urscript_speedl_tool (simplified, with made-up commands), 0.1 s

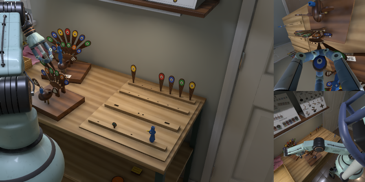R -435 719 1335, 53 80 -28, -28 48 83, 0, tips 0 -6 146, 6 1 146, -8 6 146. Base. Camera 919, 2 56 83, 100 -3 0

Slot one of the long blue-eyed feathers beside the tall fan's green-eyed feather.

speedl(in_tool([0.003, -0.007, 0.027, 0.00, 0.00, 0.00]), a=5)
rq_move(211)
set_thumb([0.000, 0.000, 0.000])
set_index([0.000, 0.000, 0.000])
set_middle([0.000, 0.000, 0.000])
set_base([0.000, 0.000, 0.00])
